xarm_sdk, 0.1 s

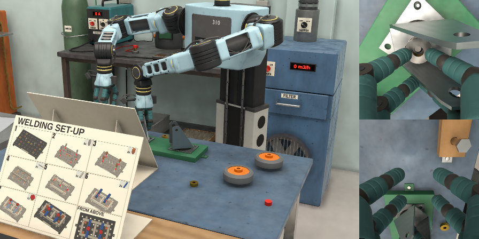R 403 -301 938, 0 0 -100, -94 -35 0, 30, tips 19 -23 131, 19 23 131, -19 23 131, -19 -23 131. L 353 -127 877, 0 0 -100, -52 -86 1, 14, tips 19 14 131, 19 -16 131, -19 -6 130, -19 6 130. Base. Camera 1481 1164 1495, -68 -66 -33, -70 71 1
right.set_servo_cartesian([402.9, -300.6, 938.2, 180.0, -0.1, -69.6])
right.set_gripper_position(230)
right.move_thumb(18.6, -23.3, 131.3)
right.move_index(18.6, 23.1, 130.9)
right.move_middle(-18.6, 23.2, 131.3)
right.move_ring(-18.6, -23.5, 131.1)
left.set_servo_cartesian([353.4, -127.3, 876.8, 179.7, 0.1, -31.0])
left.set_gripper_position(103)
left.move_thumb(18.7, 13.8, 130.9)
left.move_index(18.6, -16.0, 131.1)
left.move_middle(-18.6, -6.2, 130.2)
left.move_ring(-18.6, 6.0, 130.3)
base.move(0.0, 0.0, 0.0)

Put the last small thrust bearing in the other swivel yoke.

right.set_servo_cartesian([402.9, -300.6, 938.2, 180.0, 0.0, -69.6])
right.set_gripper_position(232)
right.move_thumb(18.6, -23.5, 131.4)
right.move_index(18.6, 23.5, 131.0)
right.move_middle(-18.6, 23.1, 131.2)
right.move_ring(-18.6, -23.8, 131.2)
left.set_servo_cartesian([353.8, -127.5, 864.2, 179.7, -0.1, -31.0])
left.set_gripper_position(0)
left.move_thumb(18.7, 7.9, 129.0)
left.move_index(18.6, -6.2, 127.8)
left.move_middle(-18.6, 0.6, 127.2)
left.move_ring(-18.6, -0.7, 127.3)
base.move(-0.1, 0.0, 0.0)
